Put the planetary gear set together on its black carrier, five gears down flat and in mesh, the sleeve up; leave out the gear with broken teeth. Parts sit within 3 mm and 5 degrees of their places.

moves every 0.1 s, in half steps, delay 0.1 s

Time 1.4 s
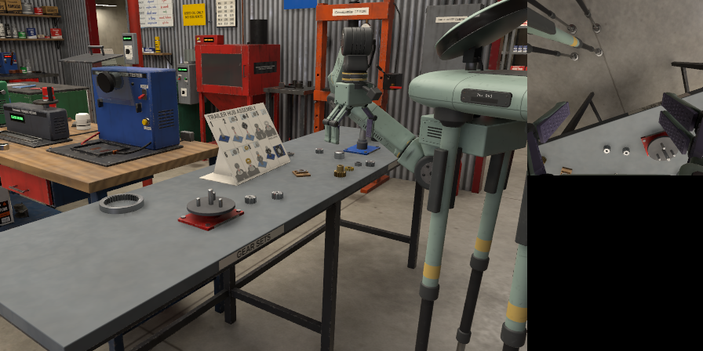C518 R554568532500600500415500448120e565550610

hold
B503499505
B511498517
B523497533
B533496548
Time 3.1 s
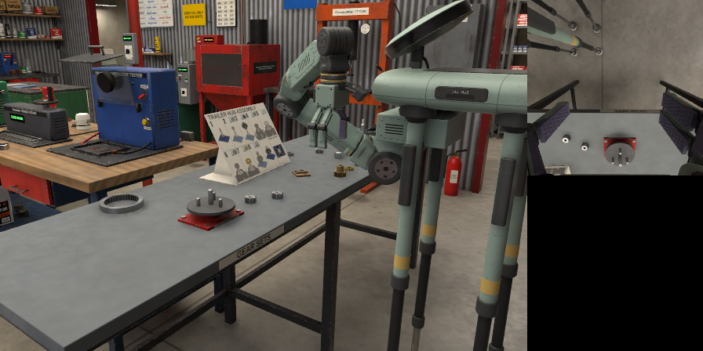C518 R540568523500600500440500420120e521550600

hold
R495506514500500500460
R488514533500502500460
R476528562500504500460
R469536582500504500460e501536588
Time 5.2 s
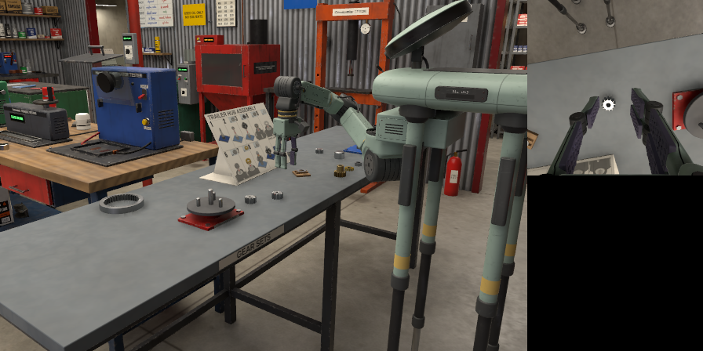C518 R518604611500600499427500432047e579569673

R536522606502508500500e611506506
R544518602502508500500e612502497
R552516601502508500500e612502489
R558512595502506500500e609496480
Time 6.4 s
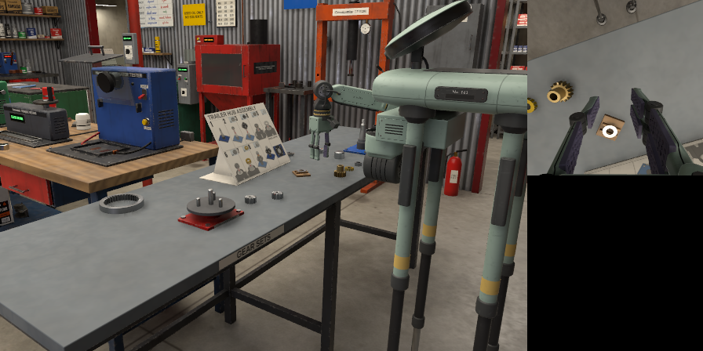C518 R559611673499600499418499443047e647572657

R579502576500506498500e546492459
R576500572500506498500e536486462
R559498555502504498500
R536500536502504500500
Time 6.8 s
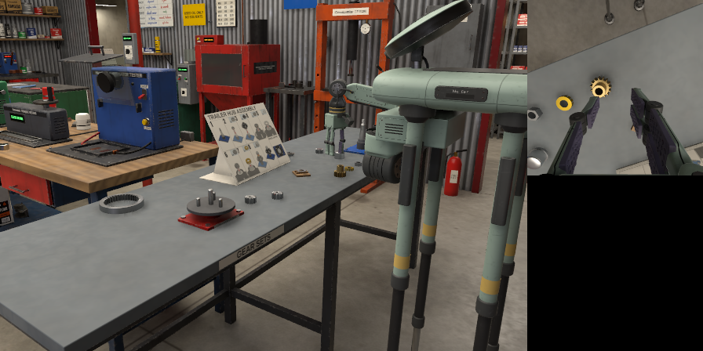C518 R573611687500600499416499446047e654571651

R515500517
R506500506
hold
hold
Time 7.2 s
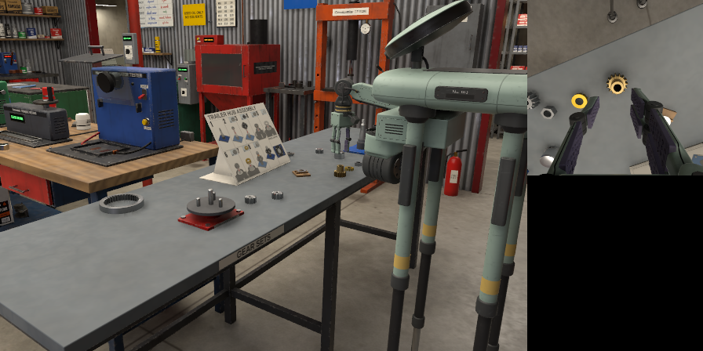C518 R579611692500600500415500448047e656572650

R498514498
R498530494
R498550492
R498560492
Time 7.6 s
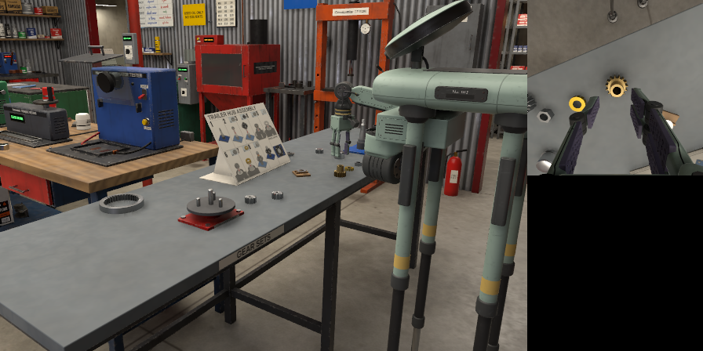C518 R578617691500600500415500448047e657575650

R498558492
R498548496500500500471
R500536500
R500530500
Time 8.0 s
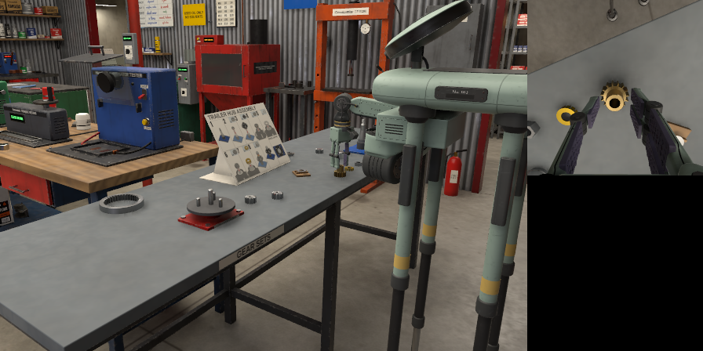C518 R578628690500600500415500448041e658581651

R500516500
hold
hold
hold
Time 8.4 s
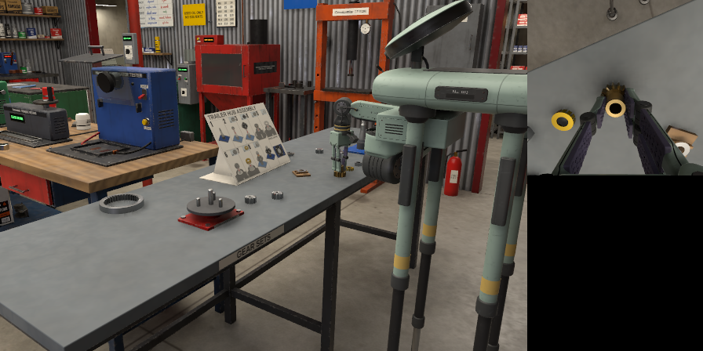C518 R578630690500600500415500448027e659582651

hold
R500484500
R500464498
R496432496e490460497
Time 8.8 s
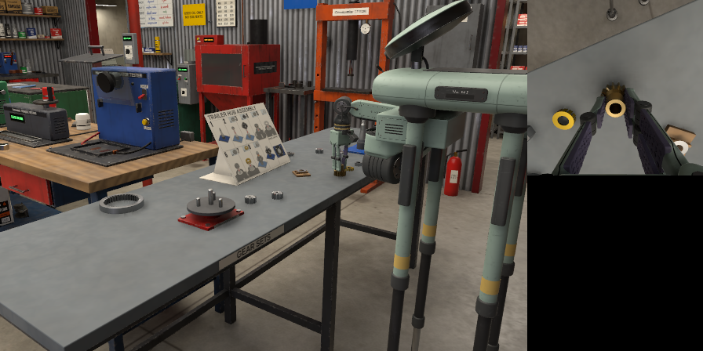C518 R578628690500600500415500448027e658581651

R490406493500498500500e484446497
R475402477
R458412462500496500500
R441440445500494500500
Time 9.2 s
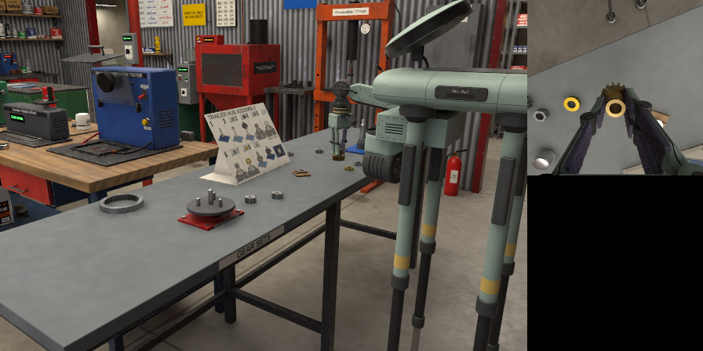C518 R574609686500600500415500447027e655572650

R430464436500492500500
R422482428500492500500
R417492425500492500500e442492539
R417498423500492500500e436496542
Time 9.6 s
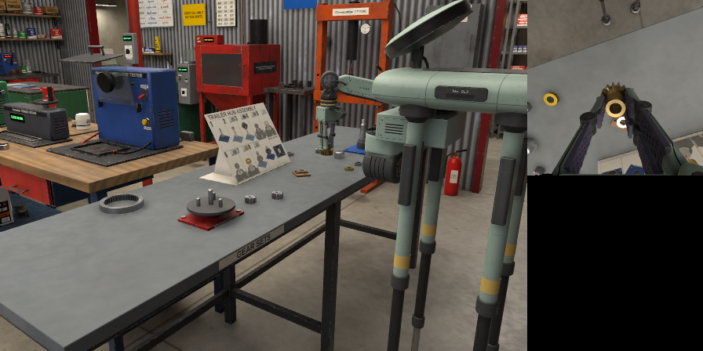C518 R559602672500600500418501442027e646564654

R420500427498494500500e432488536
R417500423498492500500e418500545
R417500425500492502500e412500541
R418500427500492502500e413484527
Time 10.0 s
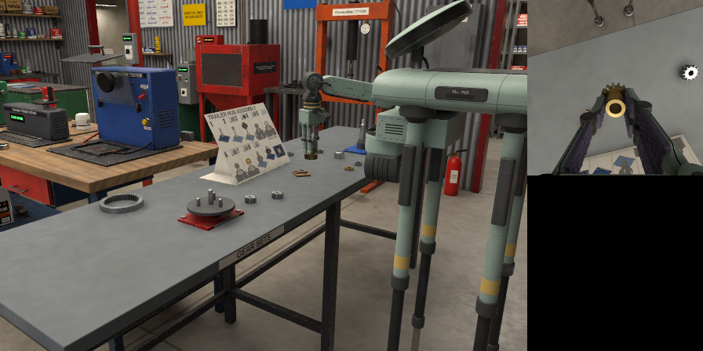C518 R539603654501600500422501437027e626563665

R419500425500492502500e409474517
R419500425498492500500e397494524
R420498427498494500500e393498518
R418500429500494502500e387504513
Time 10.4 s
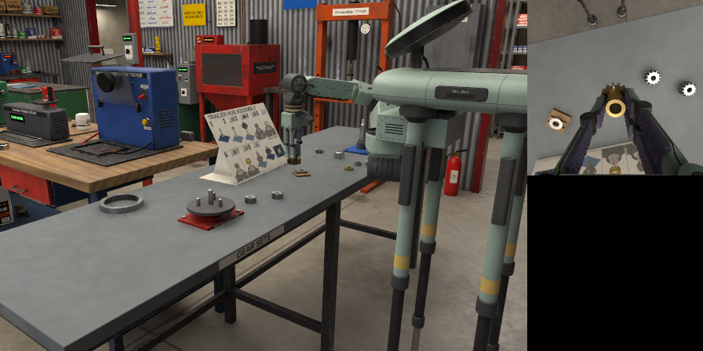C518 R524603640501600500426501433027e610560669

R417498425500492502500e382508507
R417498423500492502500
R417500425500492502500e385504487
R420498427500492502500e385514483
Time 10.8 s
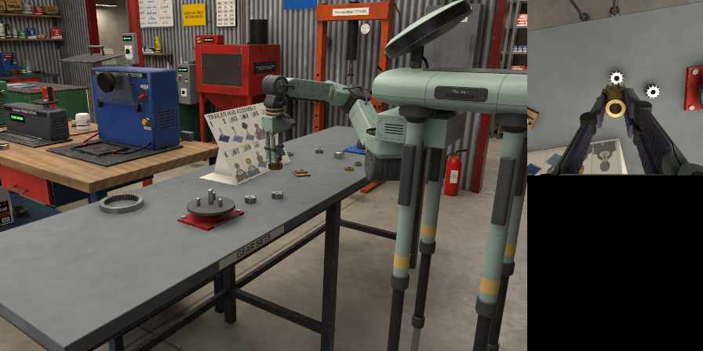C518 R506603624501600501429501429027e585560669

R420500427498492502500
R417500425498492502500
R418498427500492502500
R420498429500492502500
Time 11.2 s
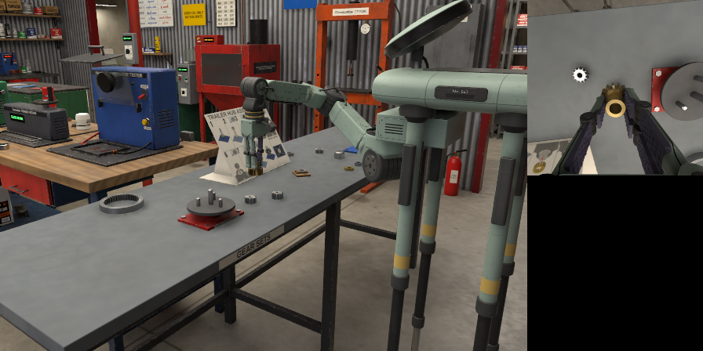C518 R487603606501600500434501425027e556560660

R420498427500492502500
R417500425500492502500
R418500427500492502500
R420498431500494502500
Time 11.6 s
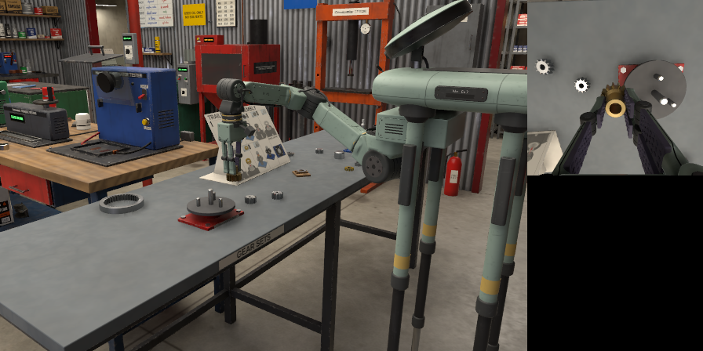C518 R470603590501600500439501421027e537560646

R424498432500494502500
R441498447500494502500
R464500470
R481498489498498502500
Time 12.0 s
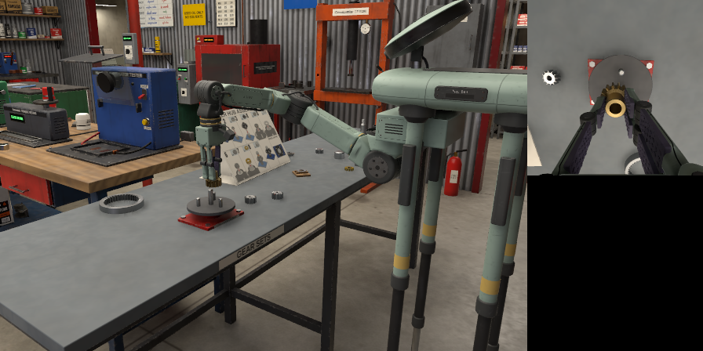C518 R457603578501600501442501419027e526562633

hold
hold
hold
hold
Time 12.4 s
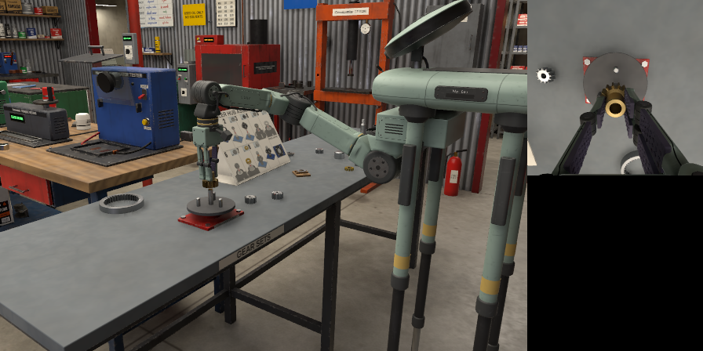C518 R456603578500600500442500419027e525562633

R500498500
R500500500500502500500
R502506500
R502510500500504500500
R500510500
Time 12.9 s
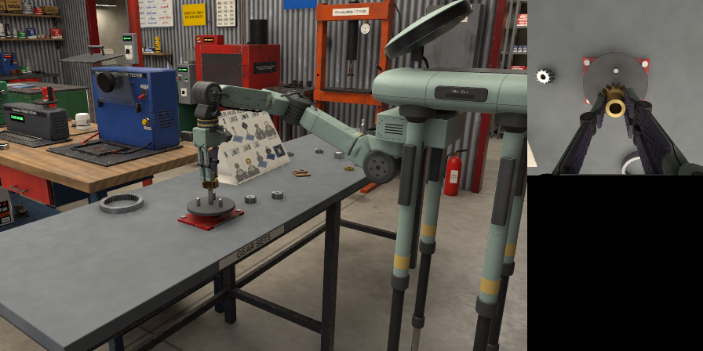C518 R457604578500600500441500419027e525562633

R500508500
R500510500
R500510500
R500510500
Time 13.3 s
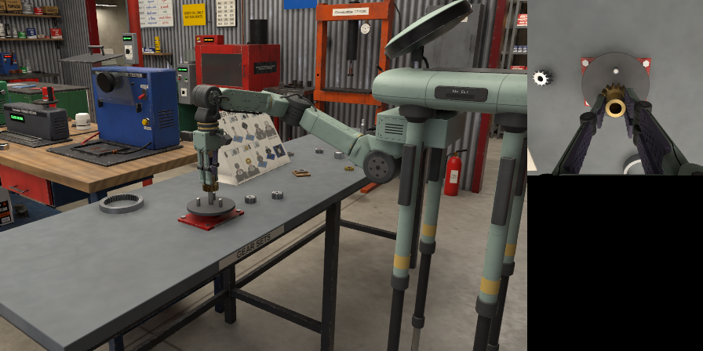C518 R456607578500600500440500420027e525563634

R500510500
R500510500
R500510500
R502510500
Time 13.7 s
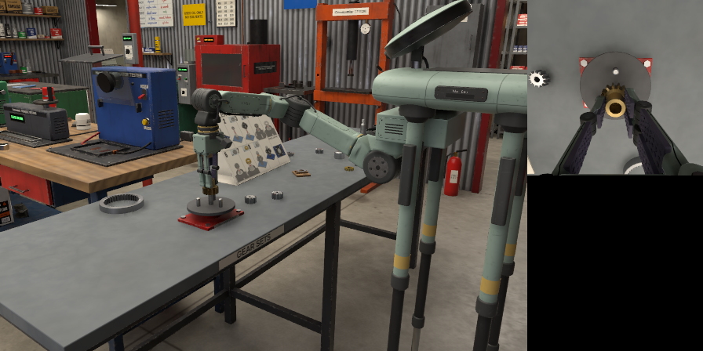C518 R456610578500600500440500420027e525565635

R502510500
R502510500
R500510500
R500510500
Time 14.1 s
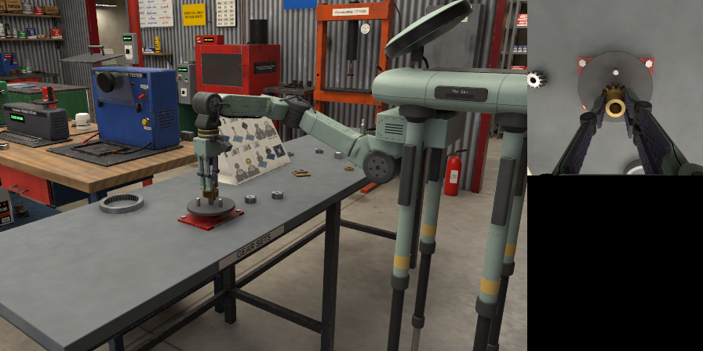C518 R456612578500600500440500420027e525566635

R502510500
R502510500
R502510500
R502510500
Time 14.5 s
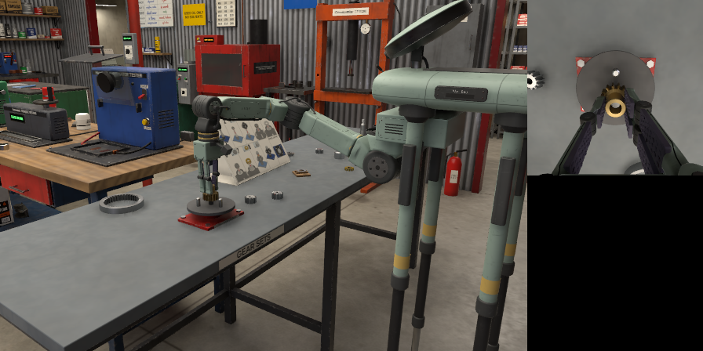C518 R456614578500600500440500420027e525566636

R502510500
R502510500
R502510500
R502510500
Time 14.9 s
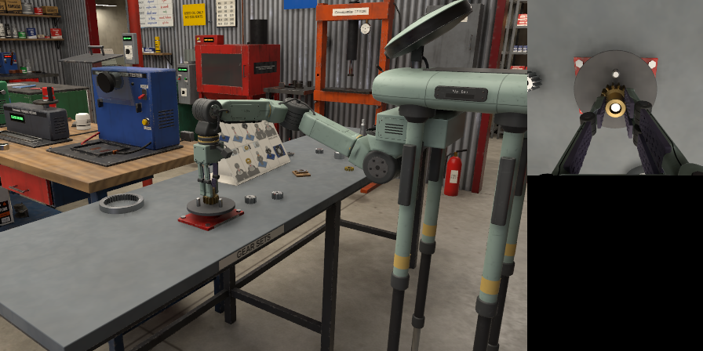C518 R456617578500600500440500420027e525568636

R502510500
hold
hold
R500498500500500500500
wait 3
R500500500500500500510
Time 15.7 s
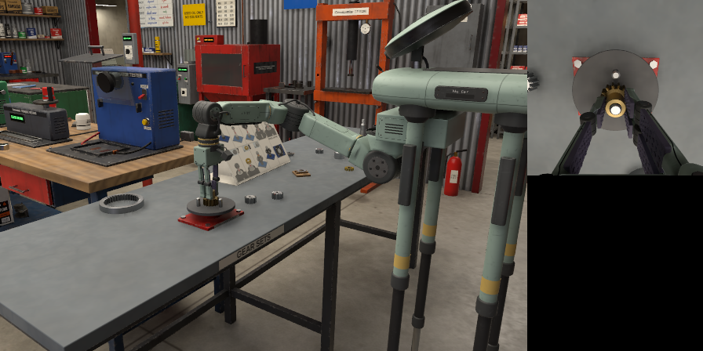C518 R456618578500600500440500420027e525568636

R500500500500500500509
hold
hold
hold
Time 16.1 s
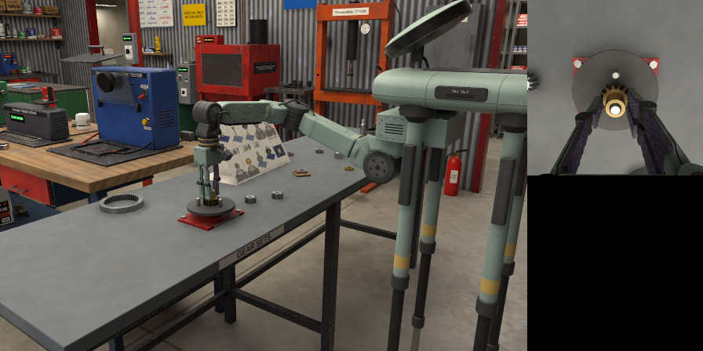C518 R456618578500600500440500420036e525568636

R500490500
R502478500500500500518
R504462502
R508450508
R524456527
